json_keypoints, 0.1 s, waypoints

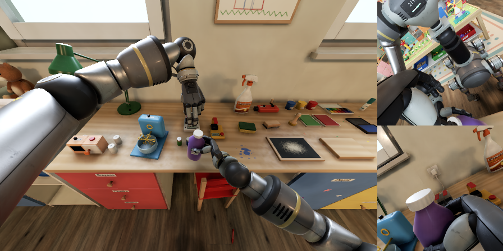R 592 -31 135, 38 86 -34, 91 -40 0, 50, tips 12 9 105, 17 72 105, 4 72 105, -10 72 102, -23 73 92. L 583 0 286, 0 0 -100, 96 28 0, 51, tips 13 -8 105, 20 -71 106, 5 -71 105, -8 -34 56, -17 -32 50. Camera 252 0 552, 74 0 -67, 0 -100 0
{"right": {"points": [546.1, -134.4, 175.6, 559.5, -16.9, 134.8, 623.9, -45.4, 134.7], "thumb": [12.3, 9.3, 104.5], "index": [16.7, 72.3, 105.3], "middle": [3.7, 72.3, 105.2], "ring": [-10.3, 71.8, 102.5], "little": [-23.2, 73.4, 92.2]}, "left": {"points": [583.0, -0.3, 405.6, 617.0, 9.6, 285.7, 549.2, -10.1, 285.6], "thumb": [12.9, -7.6, 104.8], "index": [19.7, -70.8, 105.5], "middle": [5.2, -70.7, 105.3], "ring": [-8.4, -33.8, 55.9], "little": [-17.5, -32.4, 50.2]}}

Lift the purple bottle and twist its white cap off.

{"right": {"points": [537.3, -109.8, 185.7, 555.7, 5.0, 144.9, 607.6, -17.2, 144.7], "thumb": [15.0, 41.7, 96.4], "index": [16.8, 53.2, 103.1], "middle": [3.3, 63.1, 103.9], "ring": [-9.9, 66.0, 102.2], "little": [-23.2, 73.5, 92.3]}, "left": {"points": [582.4, -0.4, 406.0, 617.9, -2.8, 286.1, 547.2, 1.9, 286.0], "thumb": [13.0, -7.3, 104.8], "index": [19.7, -71.0, 105.5], "middle": [5.2, -69.8, 105.2], "ring": [-8.5, -34.0, 55.6], "little": [-17.2, -32.4, 50.2]}}
